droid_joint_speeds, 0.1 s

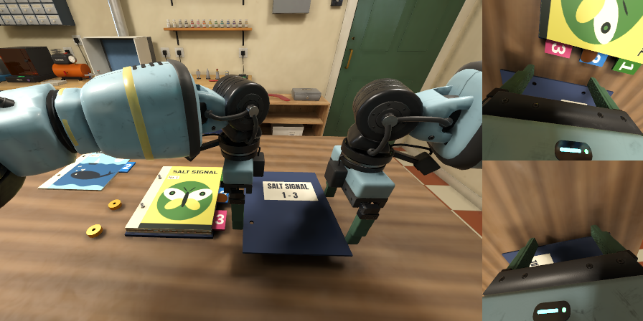R joints 152 51 -106 114 -73 88 -20, 475 -238 52, 0 -1 -100, -99 16 -1, 104. L joints 142 2 -97 75 -72 89 152, 531 -45 51, 0 1 -100, 99 -16 0, 104. Torso joints 272. Base. Head -7 34. Camera 242 -12 351, 82 -11 -56, -13 -99 0

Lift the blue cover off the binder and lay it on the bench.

[-0.14, 0.09, -0.06, 0.11, -0.17, -0.12, 0.02, 0.06, -0.12, -0.03, -0.07, 0.07, -0.10, -0.13, 0.08, 0.05, 0.000, 0.000, 0.000, 0.00, 0.00, 0.00]
